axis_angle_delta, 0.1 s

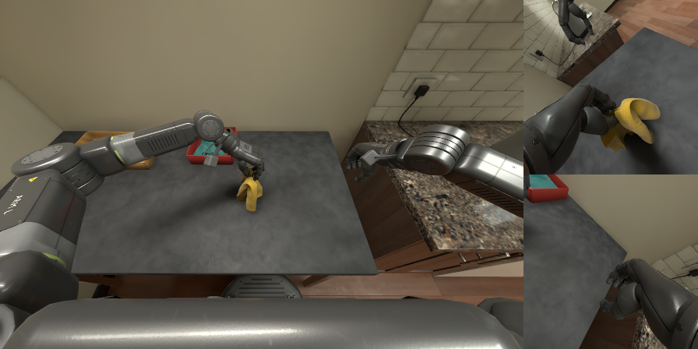R 394 -283 173, 0 0 -100, 99 14 0, 34, tips 15 22 124, 21 71 125, 4 71 125, -12 71 121, -27 74 109. L 424 33 116, -1 0 -100, 0 100 0, 0, tips 18 -40 124, 25 -55 125, 5 -53 126, -12 -50 122, -27 -51 109. Base. Head 0 53. Camera 68 -1 593, 60 0 -80, 0 -100 0

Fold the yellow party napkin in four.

right position: 0.0 0.0 0.0; rotation: -1.00 -0.03 -0.04 0.1; thumb: 0.0 0.0 0.0; index: 0.0 0.0 0.0; middle: 0.0 0.0 0.0; ring: 0.0 0.0 0.0; little: 0.0 0.0 0.0
left position: 0.0 0.4 -0.9; thumb: 0.2 -3.2 -1.7; index: -0.5 1.7 -0.8; middle: 0.0 1.1 -0.5; ring: 0.0 0.1 0.0; little: 0.0 0.0 0.0
base: 0.0 0.0 0.0
